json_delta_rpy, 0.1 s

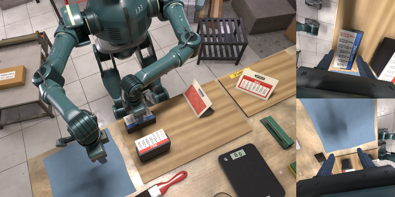R 603 -271 180, 0 0 -100, -100 -5 0, 64. L 473 -96 88, 3 0 -100, 100 6 3, 63. Base. Camera 895 -174 908, -50 15 -85, 37 93 -5

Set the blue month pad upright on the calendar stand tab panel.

{"left": {"position": {"x": -0.9, "y": 2.7, "z": -3.2}}}
